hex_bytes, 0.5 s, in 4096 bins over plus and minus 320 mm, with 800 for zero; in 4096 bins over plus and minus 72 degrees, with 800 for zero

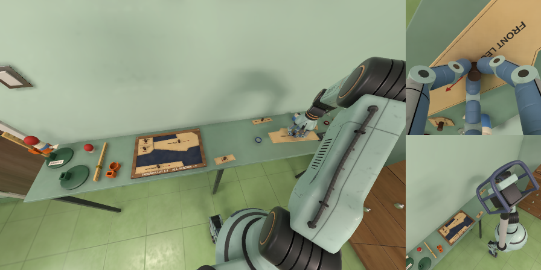R 526 634 452, 0 100 0, -35 0 94, 10, tips 0 -12 146, 12 7 146, -12 6 147. Base. Camera 713, 0 82 57, 100 0 0

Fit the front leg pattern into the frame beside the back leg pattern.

93783D7B2800800800FFF800800800800800800800800800800800800
